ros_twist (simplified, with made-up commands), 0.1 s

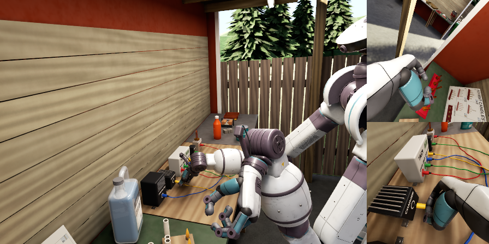R 847 -194 825, 59 18 -78, -8 -96 -28, 0, tips 24 44 134, 28 65 136, 9 55 83. L 486 545 1197, 78 31 -54, 54 -77 34, 10, tips 24 -37 133, 26 -80 135, 9 -54 92. Base. Camera 355 1034 1599, 33 -90 -28, -94 -32 -7

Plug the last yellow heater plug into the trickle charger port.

right_twist: {linear: {x: 0.001, y: 0.014, z: 0.014}, angular: {x: -0.02, y: 0.30, z: -0.03}}
right_gripper: {position: 0.001}
right_thumb: {thumb_x: 0.000, thumb_y: 0.000, thumb_z: 0.000}
right_index: {index_x: 0.000, index_y: 0.000, index_z: 0.000}
right_middle: {middle_x: 0.000, middle_y: 0.000, middle_z: 0.000}
left_twist: {linear: {x: 0.000, y: 0.000, z: 0.000}, angular: {x: 0.00, y: 0.00, z: 0.00}}
left_gripper: {position: 0.010}
left_thumb: {thumb_x: 0.000, thumb_y: 0.000, thumb_z: 0.000}
left_index: {index_x: 0.000, index_y: 0.000, index_z: 0.000}
left_middle: {middle_x: 0.000, middle_y: 0.000, middle_z: 0.000}
cmd_vel: {linear: {x: 0.000, y: 0.000}, angular: {z: 0.00}}
